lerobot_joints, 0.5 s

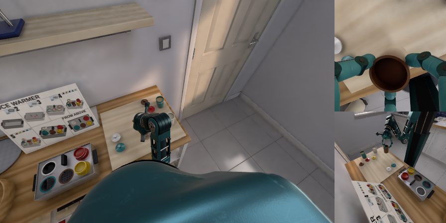R joints 26 7 142 41 -105 150, 410 -58 1018, 22 5 -97, -84 -49 -22, 50, tips 0 -33 152, 29 17 152, -29 17 151. Torso joints 722. Base. Camera 95 -33 1606, 52 -26 -82, -45 -89 0
{"j1.pos": 25.7, "j2.pos": 7.2, "j3.pos": 141.5, "j4.pos": 40.9, "j5.pos": -105.5, "j6.pos": 150.1, "grip.pos": 34, "thumb_x.pos": 0.0, "thumb_y.pos": -32.8, "thumb_z.pos": 151.5, "index_x.pos": 29.0, "index_y.pos": 16.7, "index_z.pos": 151.6, "middle_x.pos": -28.6, "middle_y.pos": 16.5, "middle_z.pos": 151.4, "t1.pos": 722.0, "forward.pos": 0.0, "left.pos": 0.0, "turn_left.pos": 0.0}

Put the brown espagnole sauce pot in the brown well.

{"j1.pos": 1.4, "j2.pos": 8.7, "j3.pos": 143.1, "j4.pos": 32.6, "j5.pos": -104.3, "j6.pos": 157.4, "grip.pos": 24, "thumb_x.pos": 0.0, "thumb_y.pos": -5.8, "thumb_z.pos": 140.5, "index_x.pos": -4.6, "index_y.pos": -2.4, "index_z.pos": 132.7, "middle_x.pos": 3.5, "middle_y.pos": -2.0, "middle_z.pos": 133.2, "t1.pos": 722.1, "forward.pos": 0.0, "left.pos": 0.0, "turn_left.pos": 0.0}
